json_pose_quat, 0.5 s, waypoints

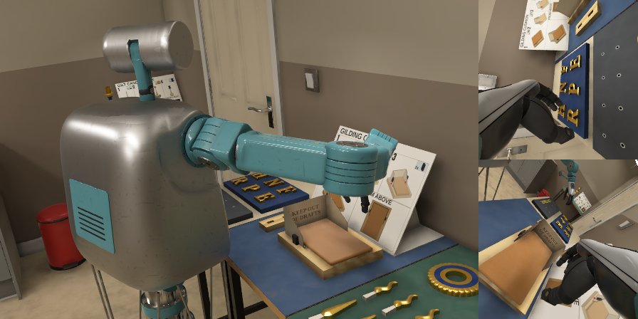R 416 -359 967, 16 -2 -99, 37 93 4, 36, tips 15 12 124, 16 82 125, 6 44 74. L 515 306 935, 44 25 -86, -55 83 -4, 50, tips 15 -14 125, 21 -79 126, 4 -79 126. Base. Camera -595 -969 1519, 66 68 -32, 68 -72 -11
{"right": {"position": [0.416, -0.359, 0.967], "rotation": [0.080, 0.191, 0.978, 0.006], "gripper": 0.036, "thumb": [0.015, 0.012, 0.124], "index": [0.016, 0.082, 0.125], "middle": [0.006, 0.044, 0.074]}, "left": {"position": [0.515, 0.306, 0.935], "rotation": [0.256, -0.282, 0.923, 0.057], "gripper": 0.050, "thumb": [0.015, -0.014, 0.125], "index": [0.021, -0.079, 0.126], "middle": [0.004, -0.079, 0.126]}, "base": [0.000, 0.000, 0.000]}

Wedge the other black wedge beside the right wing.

{"done": true}
